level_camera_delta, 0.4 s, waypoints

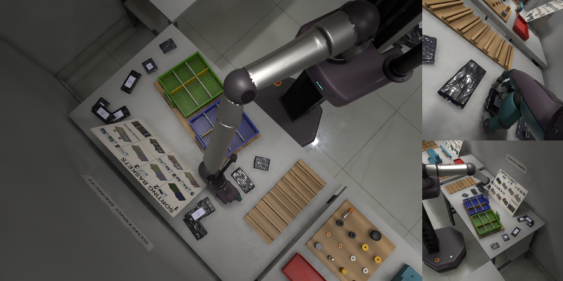R 80 1204 -14, 0 100 0, 68 0 -74, 41, tips 15 9 117, 15 85 118, 6 43 74, -10 40 66, -21 39 60. Base. Camera 1972, 0 99 16, 100 0 0

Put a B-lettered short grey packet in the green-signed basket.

R500512500500500500491t501506491i501492490m500500500r500500500l500500500 B500500500
